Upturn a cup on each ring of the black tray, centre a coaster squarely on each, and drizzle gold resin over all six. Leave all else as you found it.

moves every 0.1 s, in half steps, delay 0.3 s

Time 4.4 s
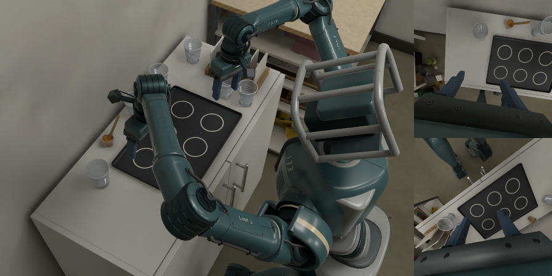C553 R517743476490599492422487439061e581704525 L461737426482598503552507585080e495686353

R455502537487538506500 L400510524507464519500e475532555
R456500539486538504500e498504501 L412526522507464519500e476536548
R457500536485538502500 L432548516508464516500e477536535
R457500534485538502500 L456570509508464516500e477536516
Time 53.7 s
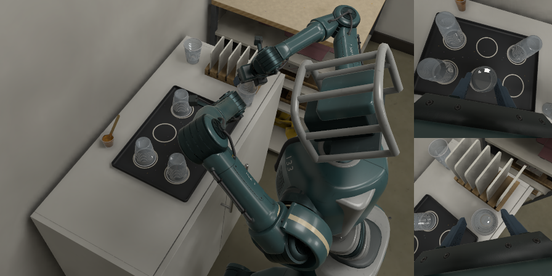C553 R540775519482587547593500536077e611728538 L497780468456587524548500587050e501690396

R500512500 L501518502
R500506500500500500497
hold
hold
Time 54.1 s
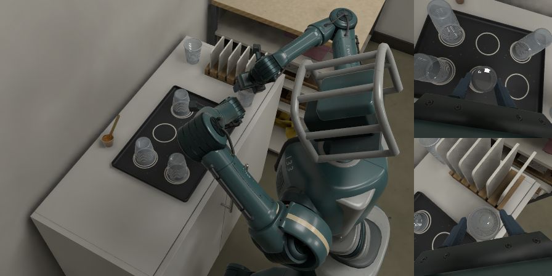C553 R540783519482587546593500536071e610731538 L498786469456587524548500587050e501693399

R500498500500500500497 L500500500500500500526
hold
R500500500500500500497
hold
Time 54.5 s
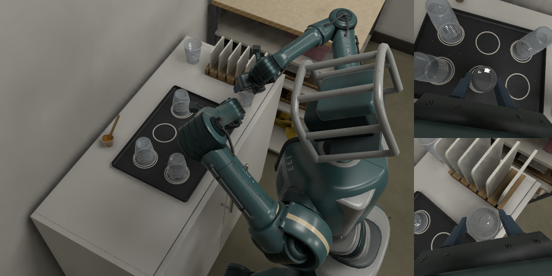C553 R540783519482587546593500536065e610731538 L498787469456587524549500587050e501694400

hold
hold
R500498500 L500498500
R500490500500500500497 L500490500
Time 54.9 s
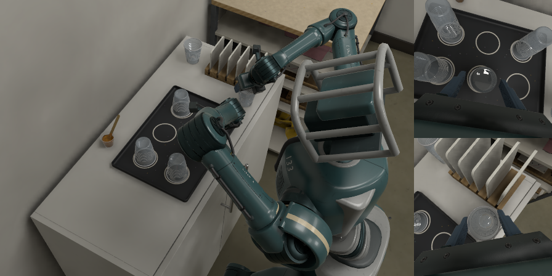C553 R540783519482587547593500536063e610731538 L498787469456587524548500587076e501694400

R500476500498500501496 L500476500
R500450500495500503509 L500448500
R501426502490500506497 L500424500502498499500e508468464
R502412503479500511496e547484492 L499410498509496492500e501466448
R500408504468500517509e553492491 L498408497516492483500
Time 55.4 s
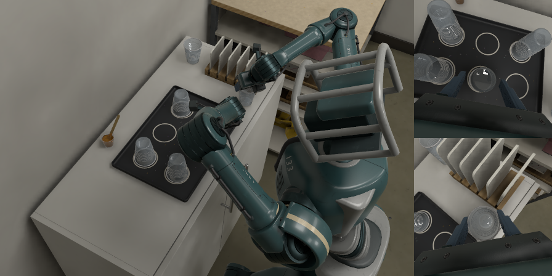C553 R540781519482587546593500536061e610730538 L498785469456587524549500587076e501693398

R491412496465500519497e543496494 L492414495520490476500
R478420488463500520500e520490495 L485422495523488472497
R461444475465500519509e499488498 L479448492524486471500
R447472464465500519500 L477476489526486470497
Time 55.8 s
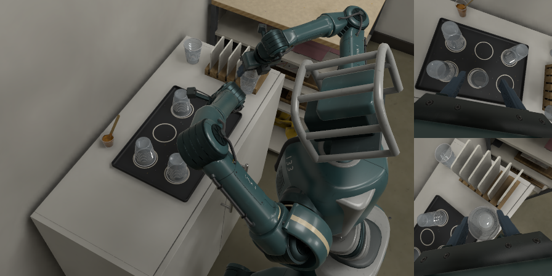C553 R540764520475591534593513535060e619728537 L497767468461588528546492589076e501687388

R438494456465500519500 L474496488526486470500
R432504451463500520500 L471500487524488471497
R428508448464500522500 L471502487525488473500
R428508448466500521500 L471500487525486473497
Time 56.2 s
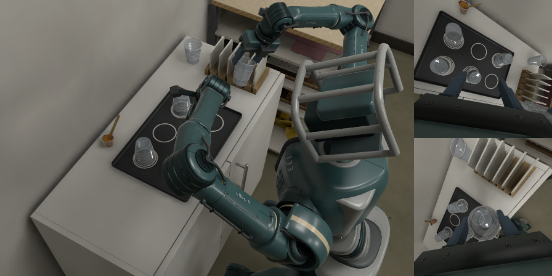C553 R533752515462592510589534529060e620726536 L494756467476588541533468589070e493688373

R427508447465500519500 L473502486526486470500
R429508445465500519500 L474502488524488471497
R429510445464502522500 L473502486525488473500
R427510444464500522500e464514503 L474500488525486473500
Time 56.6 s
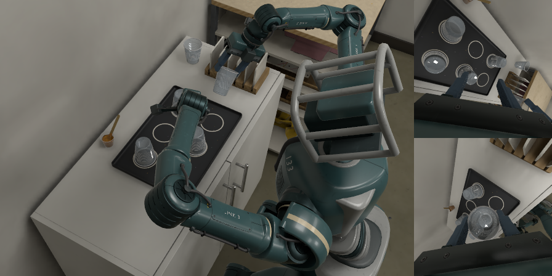C553 R518752504449585486583553518061e614727537 L488756464489583555516447583064e486696361

R425510443463500520500e459512502 L473502486526486470500
R426510445465500519500 L472502489524488471500
R427510444466500521500 L472504489524488471500
R429510443466500521500 L474502488527486471500
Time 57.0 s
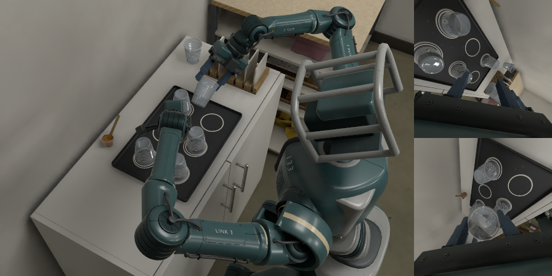C553 R503754493438570466574567502061e606730538 L482756461500572569495431572061e481706349

R433510445465500519500 L473502486527486471500
R441510454467500518500 L473502486524488471500
R458506467476500515500 L475502490524488471500
R472504477486500508500 L478502490525488473500
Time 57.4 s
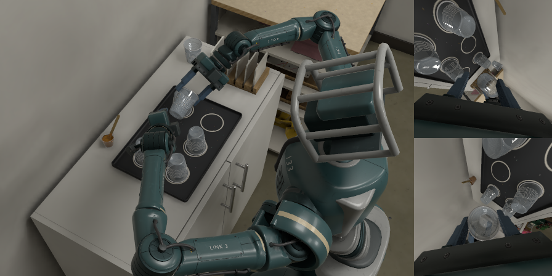C553 R488756481429550450564575483061e595734538 L477757459506558581473422557061e479718340

R488500489495500503500 L483500492521488477500
R495500496 L486502492516490481500
L492500498510496489500
hold
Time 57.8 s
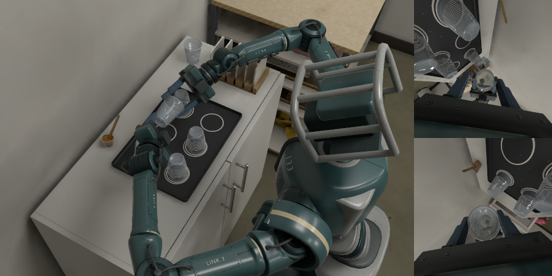C553 R478757473425533443557576470061e588741537 L471757456509540591452421539061e478730332

L500500500
hold
hold
hold
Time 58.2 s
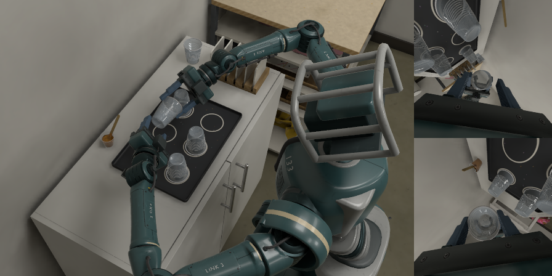C553 R477757473425532442557576469061e587741537 L469758455508532594444423531061e479735330

L504498507
L509498515500500500497
L518500533
L525500544
L521500538
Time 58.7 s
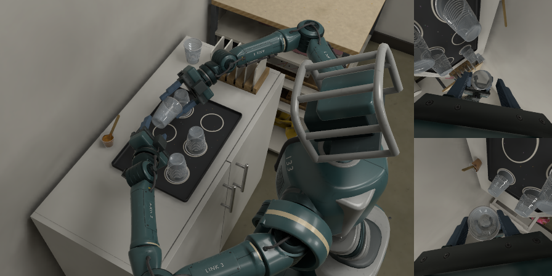C553 R477757473425532442557576469061e587741537 L469757456508532594444423531061e479735330

L512500523
L504500510500500500496
L502500503
hold
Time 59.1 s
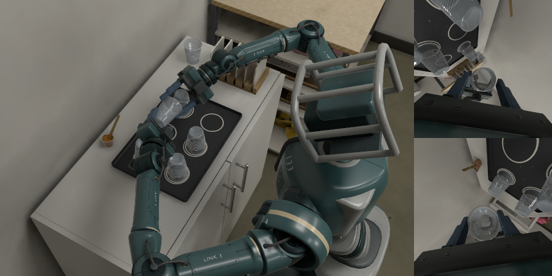C553 R477757473425532442557576469061e587741537 L474757463508532594444423531060e477730337

L502500499500500500497
hold
L500500500500500500497
R500500500
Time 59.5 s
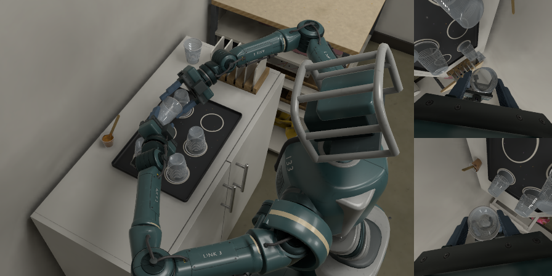C553 R477757473425532442557576469061e587741537 L474757464508532594444423531056e476729339

L500500500500500500497
hold
R500498500498500501519
hold
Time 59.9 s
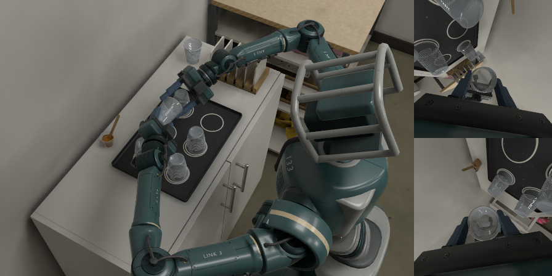C553 R478757473425533442557576469061e587741537 L474757464508532594444423531051e476729339

hold
R500502500
hold
hold
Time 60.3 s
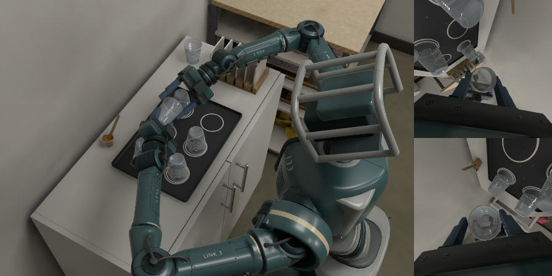C553 R478757473425532442557576469075e587742537 L474757464508532594444423531049e476729339

R501500502
R505500508 L498500497
R511500521502500499500 L495500492498500501500
R520500539505500497500 L492500486493502507500
R528496556511500495500 L492498486484504512500
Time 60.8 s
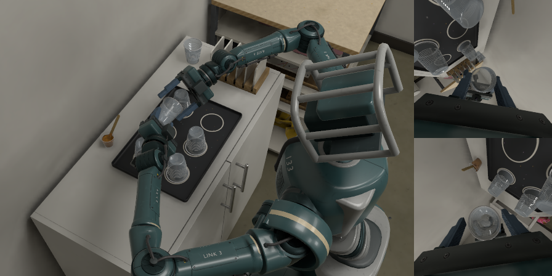C553 R478757473425532442556576469080e587742537 L474757464508532594444423531049e476729339

R525494567521500489500 L493498497477506519500
R518492574532500483500 L496498509470506523500
R513492586535500481500 L497498518468506524500
R515492599535500481500 L498496523469506526500
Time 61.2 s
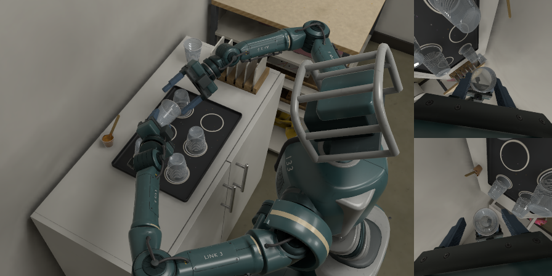C553 R481757481426536444558576472080e593742538 L473757462508538592448423536049e477727338

R516492605534500479500 L499498524469506526500
R516490605536500478500 L500498526466506526500
R516492601537500480500 L500498526468506524500
R514492602535500481500e487466494 L500498526470506523500e523450568
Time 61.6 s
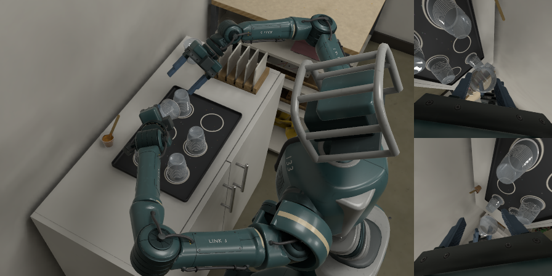C553 R485755498431557455567573490080e595736538 L472757465504558582463425555049e478713347

R515492604535500481500 L500498526469508526500
R514492602535500481500 L500498526469508526500
R513494600537500480500 L500498526469506526500
R513494600537502480500 L500498526470506523500
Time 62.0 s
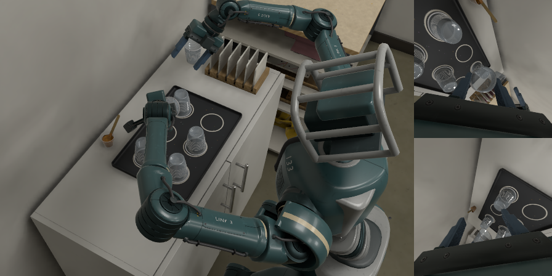C553 R487754518440574470576564506080e593730537 L472756470496573568478433571049e482702361

R515492599537502480500 L500498526468506524500
R513494600535500481500 L501502525469508526500
R512496599535500481500 L500510523469508526500
R511498594537500480500 L500524519471506525500
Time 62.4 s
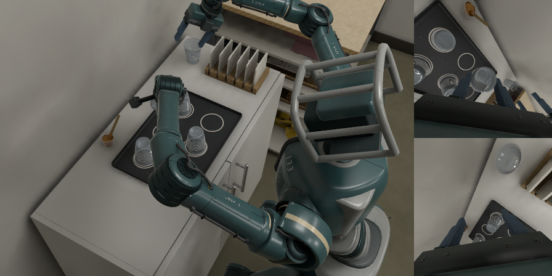C553 R491752542453588494586547522080e588724535 L472756476483586548494450587049e488695376

R509508579538500481500 L501548513469506526500
R506524560538500481500 L501566506469506526500
R501548532538500481500 L502578503468506524500
R497568511535500481500e492508498 L501580502472506522500e514542560
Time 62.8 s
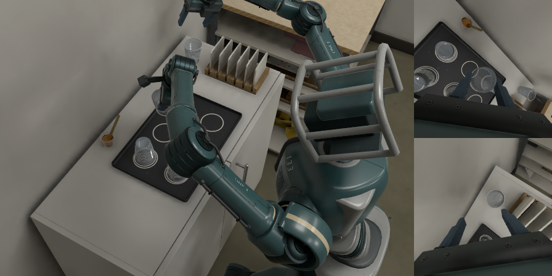C553 R493751563467593517591527531080e581720532 L472758481469590529507471596049e496694391

R497578499525500487500 L501564502481506514500e495546538
R496572498515500493500 L501542502491502508500e486538518
R499556498 L500520500498500504500e490520506
R500534500
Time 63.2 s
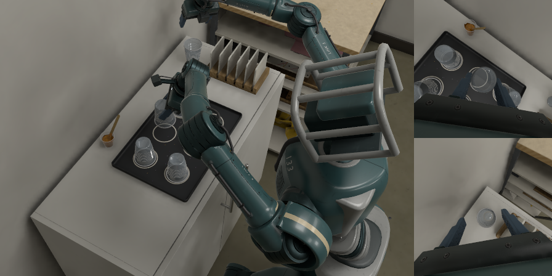C553 R494760571479589541593505536080e578721531 L472773482454588511514495599049e501699405

R502514499
hold
R500500500
hold
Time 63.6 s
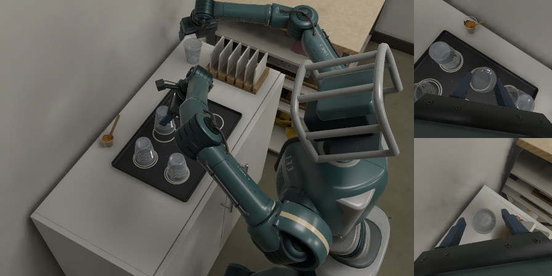C553 R493771570482587547593500536080e578725532 L472779482450587508515500599049e499704408

hold
hold
R498508501 L501504502
R495520503500500500497 L499512503
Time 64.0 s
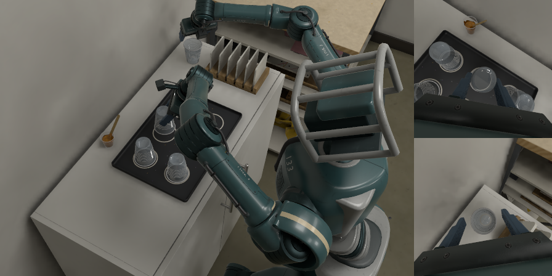C553 R494772570482587547593500536080e578725532 L472779482450587508515500599049e499704408

R495538503 L498524504
R497548502500500500497 L498532504e487526506
R500544500 L498534504e482534504
R500528500500500500497 L497530502e486528504
R500512500 L499518503
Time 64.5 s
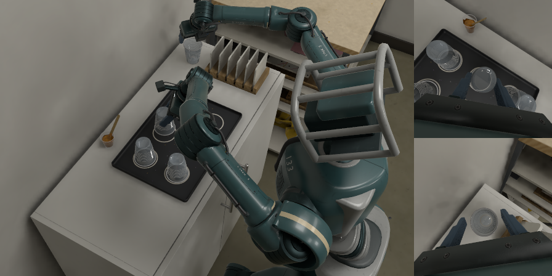C553 R493776571482587547593500536077e577727532 L472781482451587508515500599049e499706408

R500502500500500500497 L500508500
L500502500
R500500500
R500500500500500500497 L500502500500500500527
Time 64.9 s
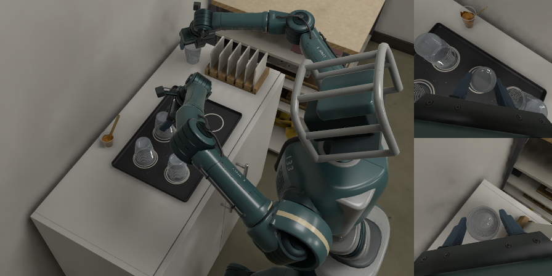C553 R493783571482587546593500536071e577729533 L472787483451587508515500599049e496711409

hold
R500500500500500500497
hold
hold
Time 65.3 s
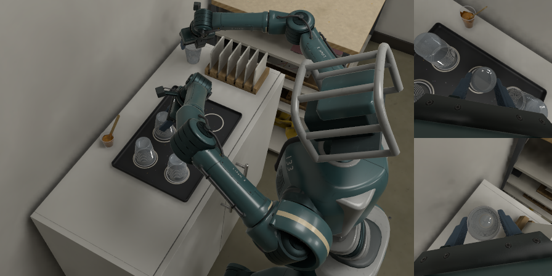C553 R493783571482587546593500536065e577729533 L472787483450586508515500599052e496711409

L500500500
R500498500 L500498500
R500490500 L500490500
R500476500 L500476500
R501450502495500503500 L500448500
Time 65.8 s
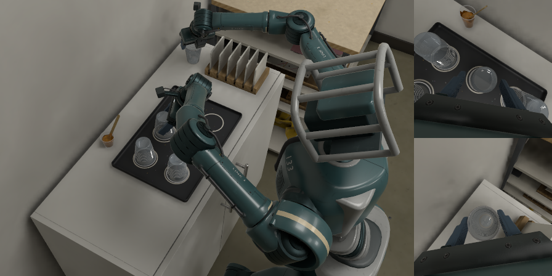C553 R493783571482587546593500536063e577729533 L472787483450586508515500599076e496711409

R501426502487500506500 L500424500501500497500
R502410503477500512500 L499408498509498492500
R502410499470500516500 L497408495518496484500
R502414487465500519500 L498414489525494480500
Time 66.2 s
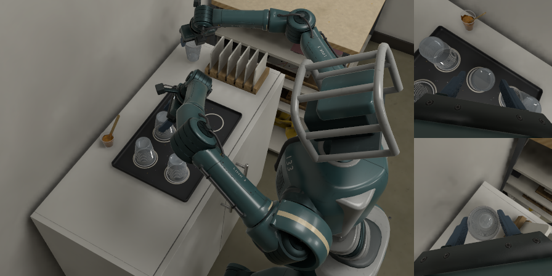C553 R493778571481587545593501536063e577727532 L472782483450586508515500599076e497709408

R497422469465500519500 L499422487530494477497
R491446444465500519500 L498448482532494476500
R486472421465500519500 L497474476531494474500
R483494405465500519500 L495494473531492474497
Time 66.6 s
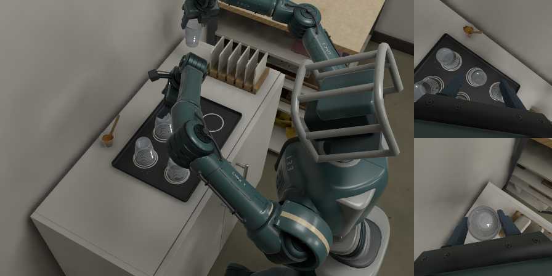C553 R493759570472592527592518534063e579722532 L471763482459589517512487598076e494701399

R481504394463500520500 L495500470531492474500
R481508389463500520500 L496502472531494474497
R483508388465500519500e531520512 L496502472531494474500
R482510387465500519500e527520509 L496502472531492474497e478528422
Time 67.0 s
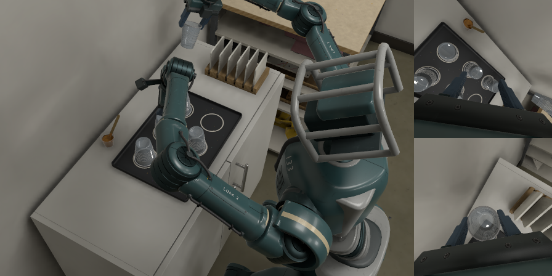C553 R491751558460591507589537528063e583722534 L471756478472590534505466594070e486701383

R480510385463500520500 L496500472532492476500
R480508388463500520500 L496502472530494477497
R480510388463500520500 L496502472531494474500
R479510386465500519500 L496502472531494474500
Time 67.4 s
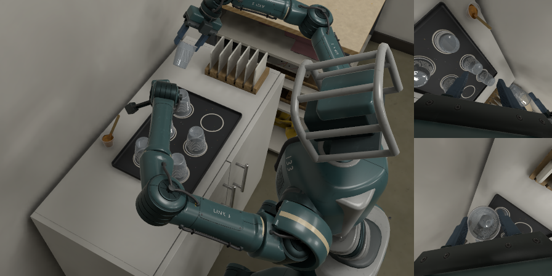C553 R487753532446582481581557514063e590727536 L470756471487583555489444582064e480707366

R480510385465500519500 L496502472529494475500
R479508383463500520500 L498504471531494474500
R480510388463500520500 L496504472532492476500
R480510395465500519500e485524498 L498502473532492476500
